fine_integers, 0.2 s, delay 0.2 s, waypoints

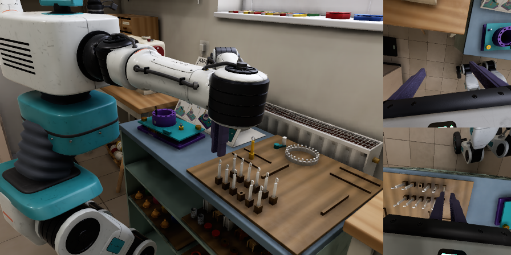R 266 -373 839, 1 1 -100, 31 95 1, 16. L 398 324 1007, 0 0 -100, 0 -100 0, 128. Base. Camera -358 -750 1236, 73 55 -41, 61 -79 1
26648,-37312,83935,4983,30978,203,1639,39833,32363,100730,31401,10,6,12800,0,0,0

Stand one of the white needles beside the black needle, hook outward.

26245,-38395,83806,4416,31072,-1,1639,39893,32345,100669,31419,10,8,12800,-30,-1,4
